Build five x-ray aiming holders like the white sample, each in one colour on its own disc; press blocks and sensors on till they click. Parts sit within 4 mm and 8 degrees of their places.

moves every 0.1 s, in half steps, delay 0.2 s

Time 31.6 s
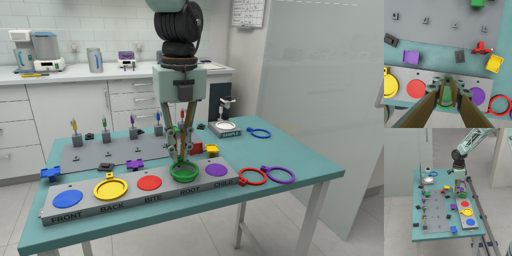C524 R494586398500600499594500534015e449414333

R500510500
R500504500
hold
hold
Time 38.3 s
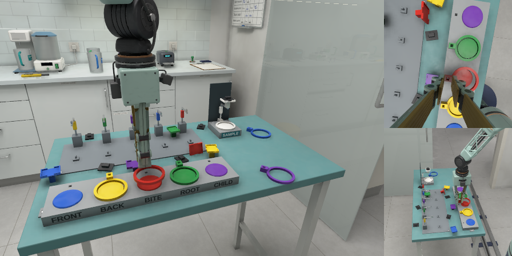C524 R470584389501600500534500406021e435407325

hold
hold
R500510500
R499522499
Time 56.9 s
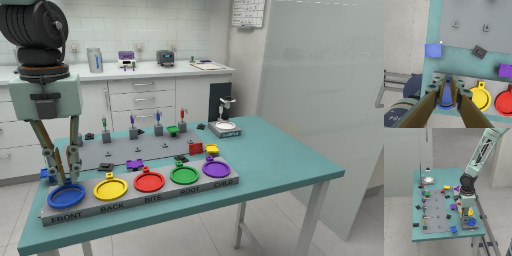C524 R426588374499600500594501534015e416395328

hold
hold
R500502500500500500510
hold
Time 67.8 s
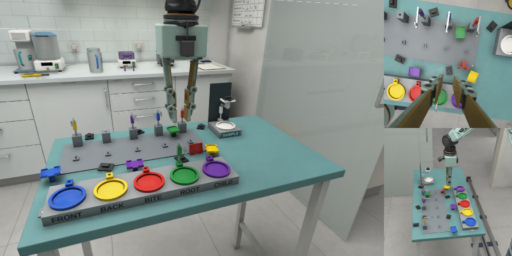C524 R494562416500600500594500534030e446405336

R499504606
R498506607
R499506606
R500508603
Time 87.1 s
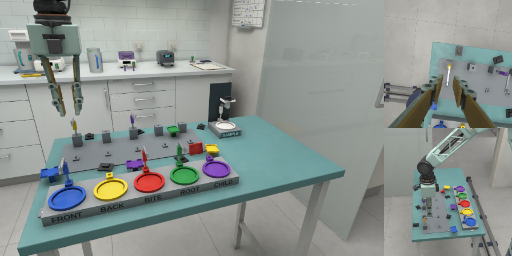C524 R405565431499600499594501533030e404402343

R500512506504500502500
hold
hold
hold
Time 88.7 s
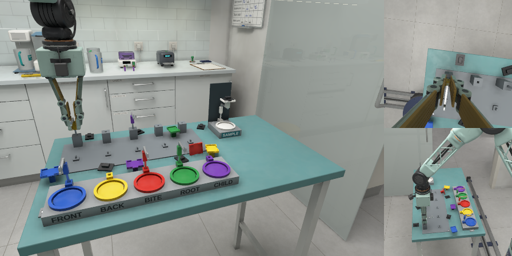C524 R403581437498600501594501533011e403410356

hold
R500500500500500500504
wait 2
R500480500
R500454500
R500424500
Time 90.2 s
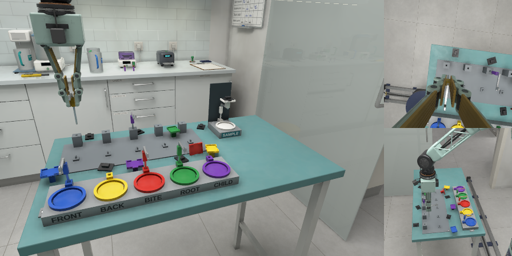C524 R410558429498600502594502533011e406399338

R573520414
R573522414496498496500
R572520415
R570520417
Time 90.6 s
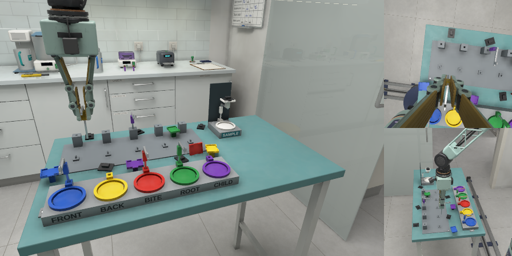C524 R426562411497600502594502533011e413395328

R567520420
R560518429
R548514443
R532510460
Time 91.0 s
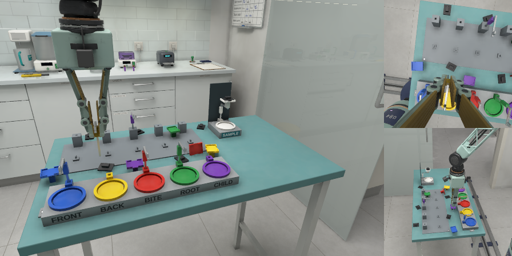C524 R440566393497600502594502534011e419392319

R519506477496500496500
hold
hold
R500500500
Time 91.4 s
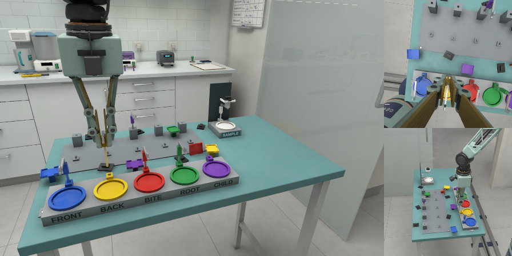C524 R447568386499600501594501534011e422391316

hold
hold
hold
R505504493
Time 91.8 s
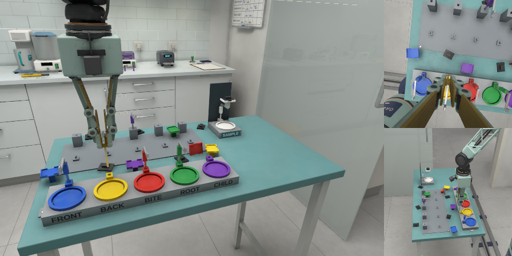C524 R447568386499600501594501534011e422391316

R506510486
R506512483
R506510486
R503508492500500500500
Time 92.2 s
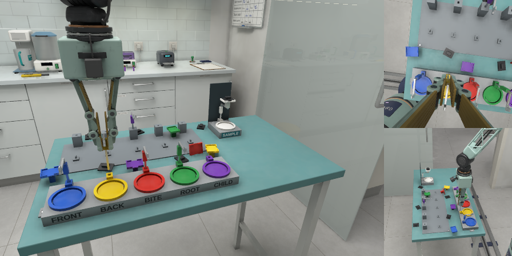C524 R448570384499600501594501534011e422391316

R500508497
R499508499
R500512500
R500516500
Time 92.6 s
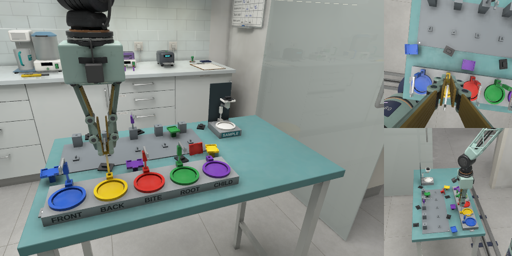C524 R448571382499600501594501534011e423391317

R500518500
R500520500
R500522500
R500524497
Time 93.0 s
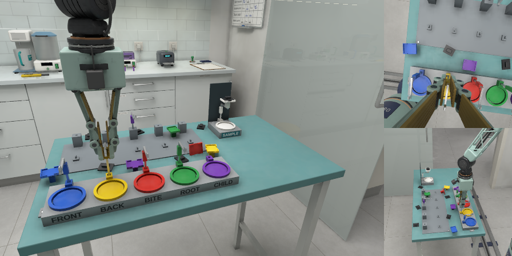C524 R448574382499600501594501534011e424393319

R500522497
R499518499
R500510500
R500504500
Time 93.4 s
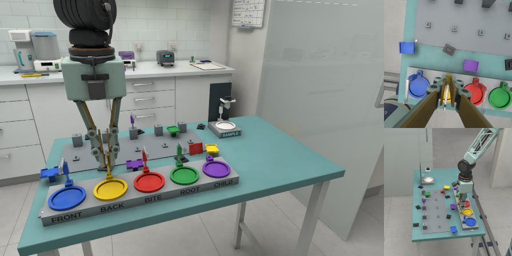C524 R448580382499600501594501534011e426394323

hold
R500502500
hold
R500502500500500500515
hold
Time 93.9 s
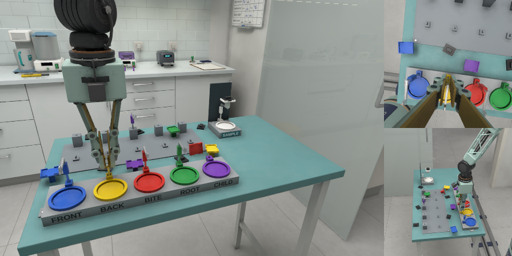C524 R448581382499600501594501534011e427395325

hold
hold
R500496500
R500482500
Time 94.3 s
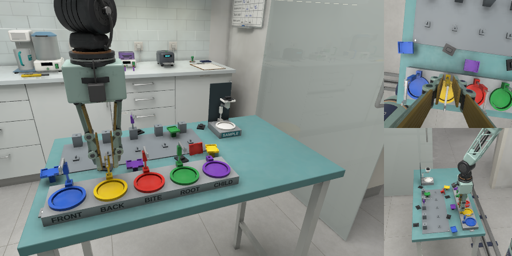C524 R448581382499600501594501534026e427395325

R500464500500500500504
R500440503
R499428511
R500434538
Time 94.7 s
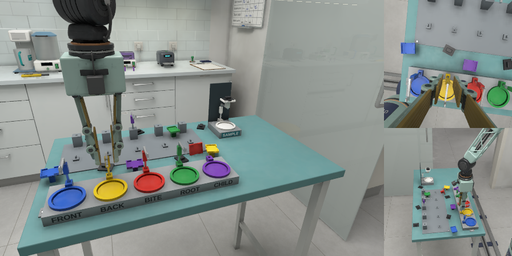C524 R448575382499600501594501534030e425393321

R501454569
R501478593
R501492602
R499502606
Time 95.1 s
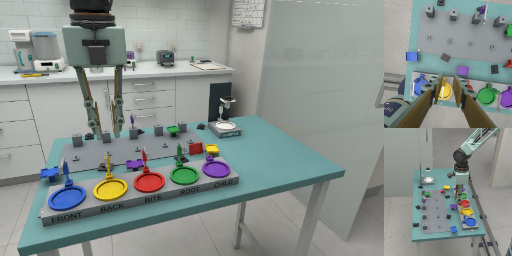C524 R448563392499600501594500534030e422391315

R499504606
R501504605
R499506606
R499506606
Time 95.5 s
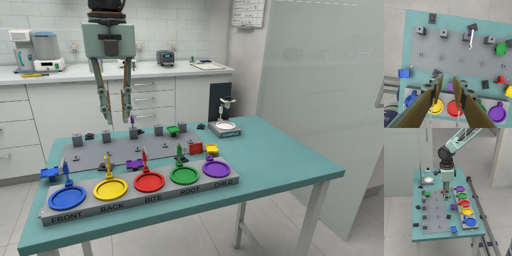C524 R448563414499600499594501534030e423397330

R501506605
R501506602
R500508598
R499514582
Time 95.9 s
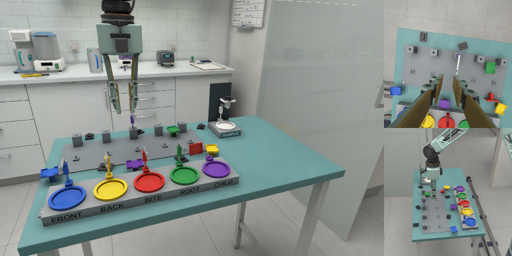C524 R448563436499600499594501534030e425405345

R500520562
R500522535
R501520516
R501512504
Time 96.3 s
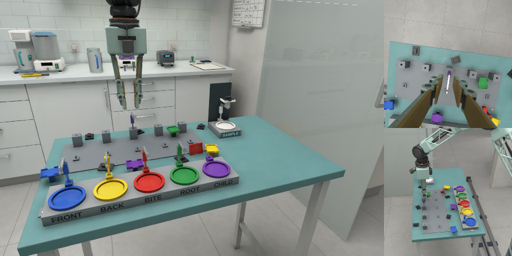C524 R448566452499600499594501534030e426413358

hold
R500500500
hold
R500504500
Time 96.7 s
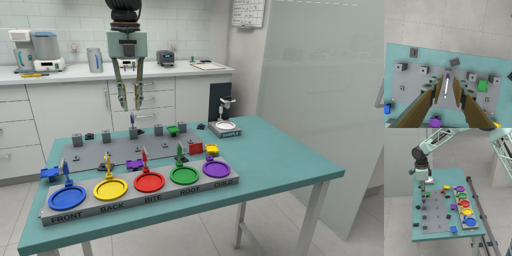C524 R448568453499600501594501534030e426415360

R497520500
R497538500
R499550501
R500548500
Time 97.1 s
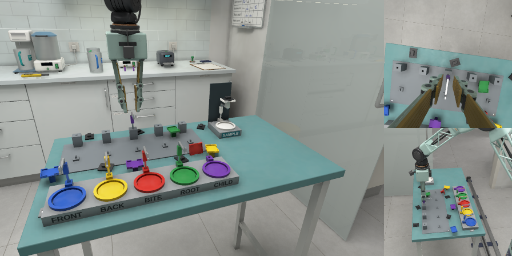C524 R448571453499600501594501534030e426415360

R500538500
R500522500501500501478
R500508500
R500504500
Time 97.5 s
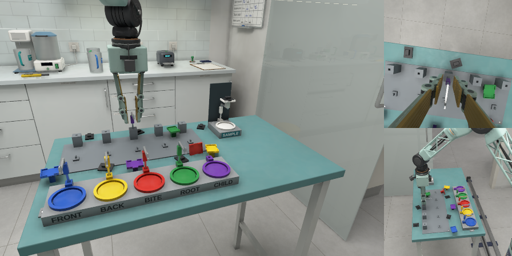C524 R448580453499600501594501534030e427419365

hold
hold
hold
hold
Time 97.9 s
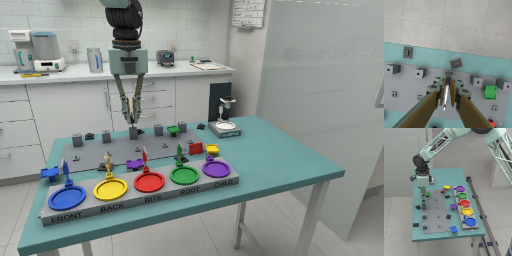C524 R448581453498600501594501534011e428420365

R500500500500500500497
R500500500500500500497
R500500500500500500497
R500500500500500500504
R500488500
R500468500
R500442500
R500416500
R500410500
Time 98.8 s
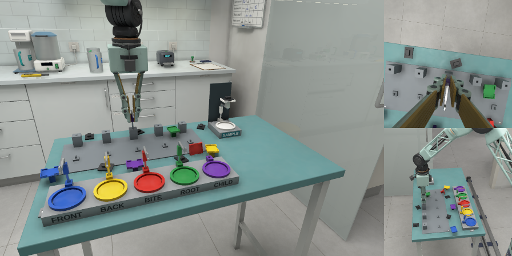C524 R448578453498600501594501534011e427418364

R504422499
R522454488
R550476468
R573498452
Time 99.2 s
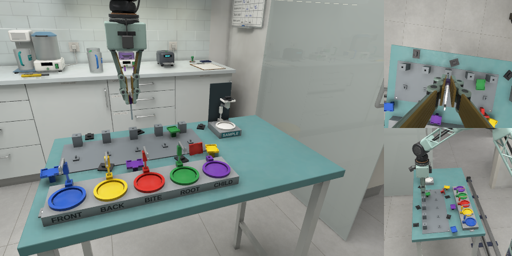C524 R448561453499600502594501534011e425412355

R589510443
R593516439
R593518439
R592518438
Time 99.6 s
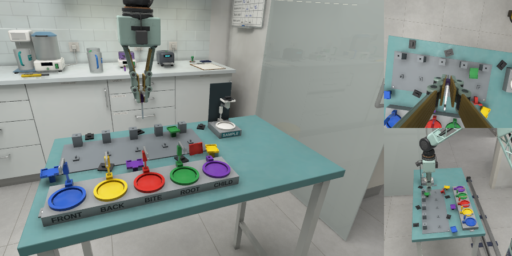C524 R462559444497600502594502534011e432409349

R593518439
R593518439496500496500
R593520439
R592518440
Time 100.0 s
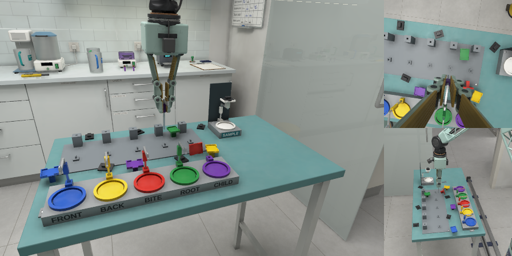C524 R482562431497600502594502534011e442408344

R592518440
R583516446
R571514454
R551510467
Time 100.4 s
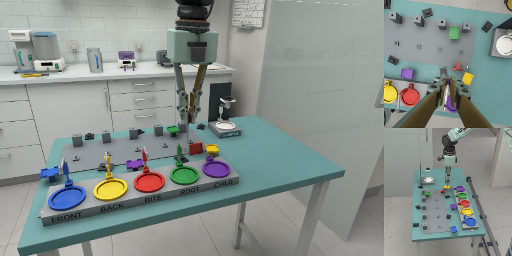C524 R502566418497600502594502534011e453409339

R532506479
R516504488
hold
hold
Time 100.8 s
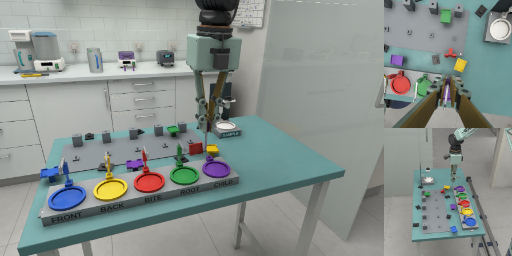C524 R514568411498600501594502534011e459410336

hold
hold
R505504493
R508508485
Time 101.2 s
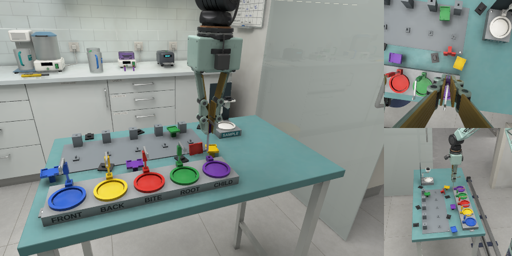C524 R514569410499600501594501534011e459410337

R508510482
R506508486
R503506492
R502508496
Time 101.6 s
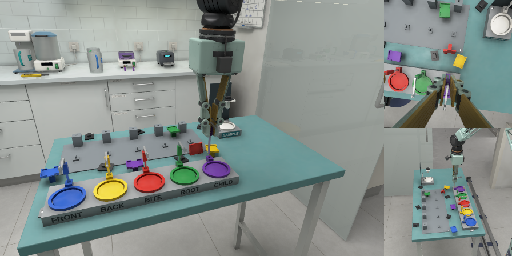C524 R516570408499600501594501534011e460410336

R500510500
R500514500
R499516499
R499518499501500499500
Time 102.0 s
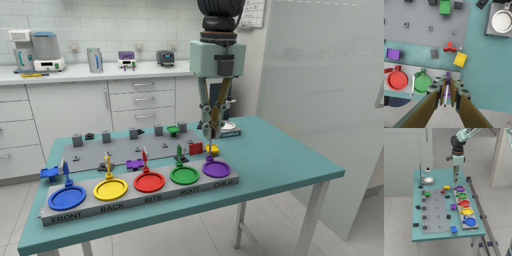C524 R516572406499600501594501534011e461411336

R500520500
R500522500
R500524500
R500522500
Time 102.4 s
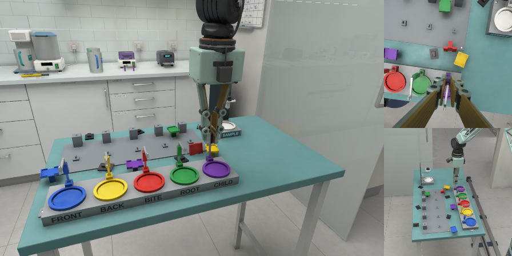C524 R516576406499600501594500534011e462412337

R500516500
R500512500
hold
hold
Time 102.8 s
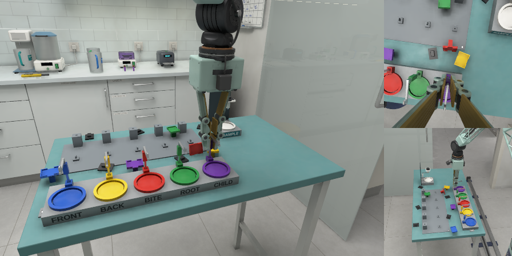C524 R516580406499600501594500534011e463414339

R500502500500500500515
hold
hold
hold
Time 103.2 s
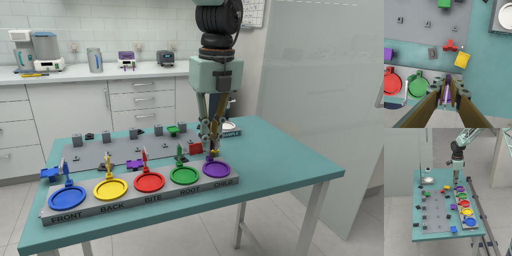C524 R516581406499600501594500534017e464414339

R500496500
R500482500
R500460500500498500531
R501434504500490500500
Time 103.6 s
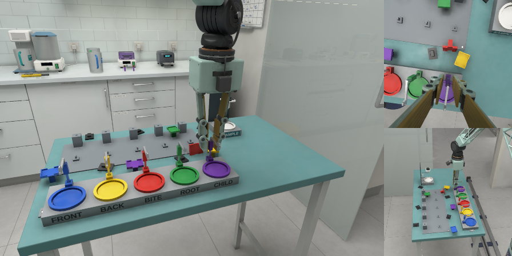C524 R516581406499600501594500534026e464414339

R504418510500476500500
R504436526499454501500
R507464540499436501500
R510492553499428501500
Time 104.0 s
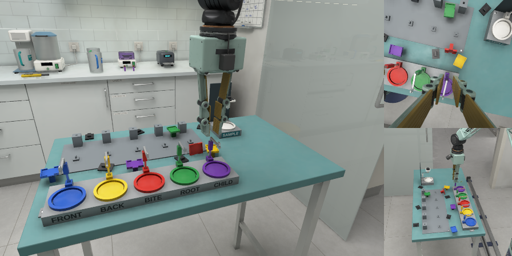C524 R516566408499600502589500546026e459409335

R510506553500426500500
R509524549500426500500
R507536540501428499500
R506544530501430499500
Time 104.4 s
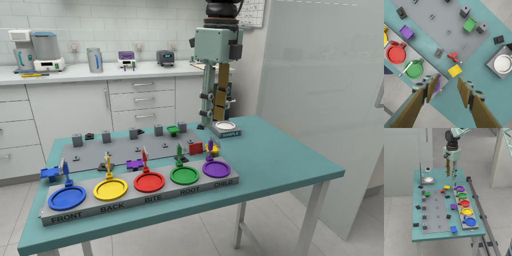C524 R518565418498600500553501585057e461413340

R503548521501434499500
R502548511503444497500
R500544506504456499500
R499536501503474500500
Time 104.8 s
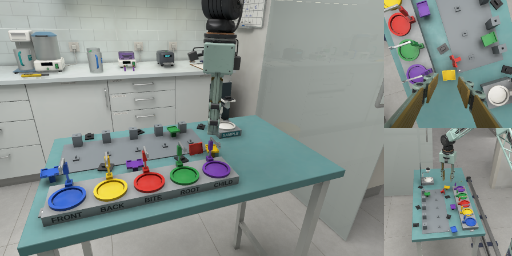C524 R519574424499600498504502600057e464419348

R500526500
R500510500
R500502500501500499500
hold
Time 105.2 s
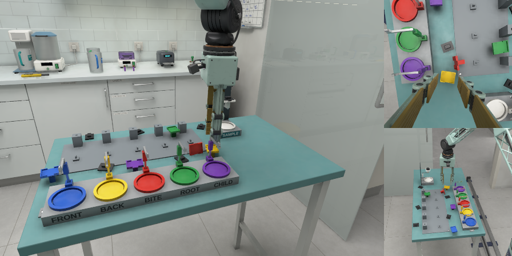C524 R519581425499600499488501599057e466422351

hold
R500516500
R500534500
R501544501
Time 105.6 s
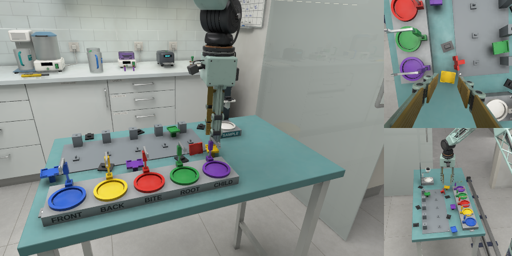C524 R519581425499600500488500599057e466422351

R500542500
R500532500
R499520499500500500481
R499508499
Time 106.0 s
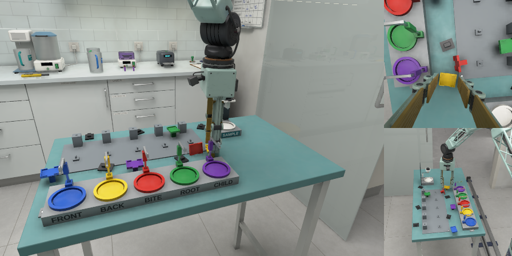C524 R519590425499600499488500599057e468426354

R500504500
hold
hold
hold
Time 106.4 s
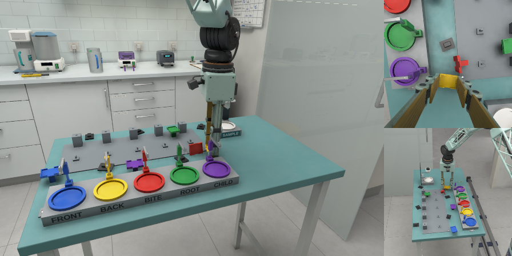C524 R519592425499600499488500599047e469427355

hold
R500482500
R499458499500504500500
R493426495500512500500
R485406489500522500500
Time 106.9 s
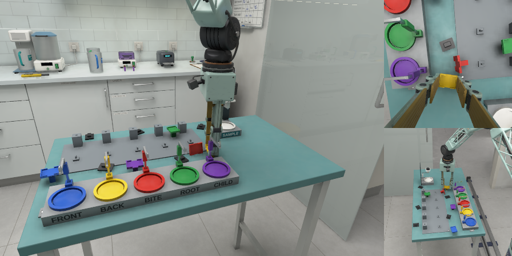C524 R519592425499600499488500599046e469427354

R473400479499534501500
R459406470500542503500
R444422459498546504500
R432436449498548504500
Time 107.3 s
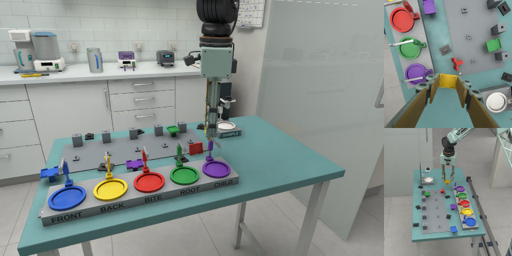C524 R516573422500600501504499600046e461416345

R423456443496548504500
R418470437497546506500
R415486437497546506500
R411494435497546506500
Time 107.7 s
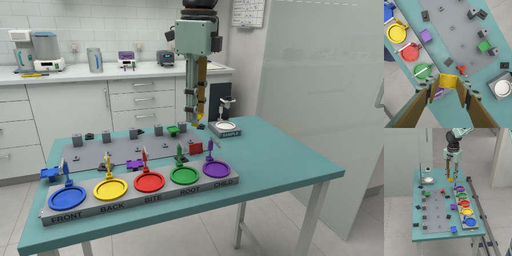C524 R502558412499600502539499592046e449404332

R411500435498548504500
R411504432498548504500
R411504435498546504500
R411506435497546506500
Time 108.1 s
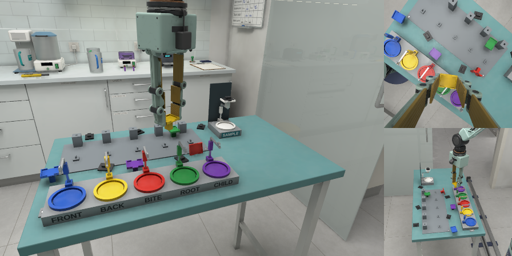C524 R484557398499600503568499573046e437395320

R414506435498544507500
R418506440500538506500
R427504447498526504500
R441504456497514503500
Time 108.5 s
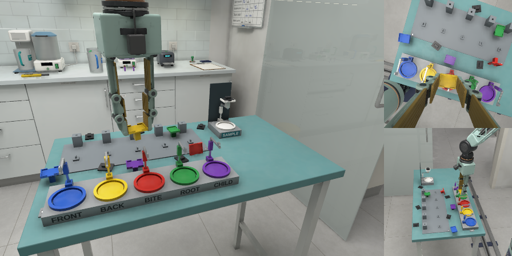C524 R465558384499600504589499546046e426389308

R462502470
R478502482
R490502492498500504500
hold
